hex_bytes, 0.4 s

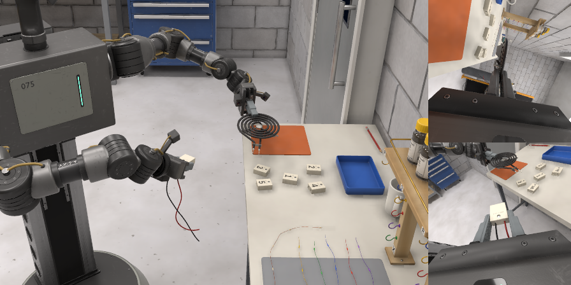R -86 799 1189, 42 49 76, 85 7 -52, 35. L 136 833 1530, 20 14 -97, 6 -99 -13, 5. Camera 952, 0 52 85, 100 0 0

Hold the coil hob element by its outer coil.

6BC7D57A97A09237CBD8E47088CA786FC4C1819FFB
